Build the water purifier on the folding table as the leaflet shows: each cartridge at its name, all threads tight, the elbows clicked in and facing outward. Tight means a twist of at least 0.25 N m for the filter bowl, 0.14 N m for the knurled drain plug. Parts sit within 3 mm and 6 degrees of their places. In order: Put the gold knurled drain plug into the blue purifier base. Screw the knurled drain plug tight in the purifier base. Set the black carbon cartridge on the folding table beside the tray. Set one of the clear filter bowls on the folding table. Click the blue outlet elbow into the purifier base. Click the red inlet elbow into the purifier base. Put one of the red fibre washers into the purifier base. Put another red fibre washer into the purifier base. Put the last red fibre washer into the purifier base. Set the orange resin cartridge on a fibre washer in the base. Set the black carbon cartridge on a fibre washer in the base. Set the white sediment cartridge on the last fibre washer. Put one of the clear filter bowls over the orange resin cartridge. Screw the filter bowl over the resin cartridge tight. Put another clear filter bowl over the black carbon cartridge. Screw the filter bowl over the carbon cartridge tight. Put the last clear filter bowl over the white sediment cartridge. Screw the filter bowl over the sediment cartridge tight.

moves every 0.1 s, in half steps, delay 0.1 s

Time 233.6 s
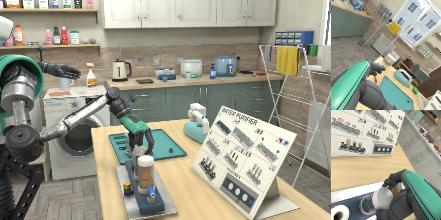C514 R477603511501600500584499446047t513513624i524575626m506576626r490543556l478542551e391581476 L369551672579528445445492417096t515512623i521394624m504394625r487393622l472396602e257588647

R497498499499544503500t510523496m500486495e538494516
R497498499499484498500t513523496m500485495
Rt516524496
R497498499500486500500
hold
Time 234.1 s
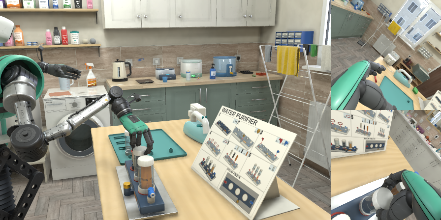C514 R477603511502600500577499437047t513513624i525574625m507575625r490543556l478542551e393581477 L370551672579528445445492417096t515512623i521394624m504394625r487393622l472396602e258588647

R500498504
Rt505514499i498492499m499492499
R499496503t501501500i500499500m500499500
Rt501499500i500501500m500501500
Rt501499500i500501500
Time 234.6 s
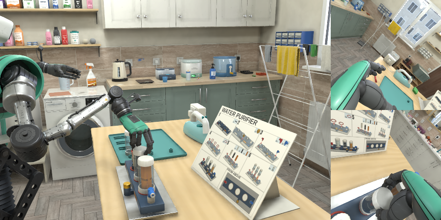C514 R477603511501600500578499437049t513512624i525575626m506576626r490543556l478542551e393581477 L369551672579528445445492417096t515512623i521394624m504394625r487393622l472396602e257588647

Rt501498500i500502500m500501500
Rt501497500i500502500m500502500
Rt501493500i499510499m500509499r500498502l500499501
Rt500495500m500511499r500498506l501498505
Rt500498500i499507500m500507500r500499505l500499504
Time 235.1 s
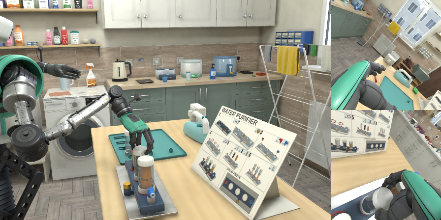C514 R477603512501600500578499437055t514509624i525579626m506580626r490542556l478542551e394581477 L369551672579528445445492417096t515512623i521394624m504394625r487393622l472396602e257588647

Rm500501500r500500503l501498504
R500496500r500500502l501498503
R500486500r500500502l501499503
R501474502r500500502
R504458512504496498500r500500502l500500502
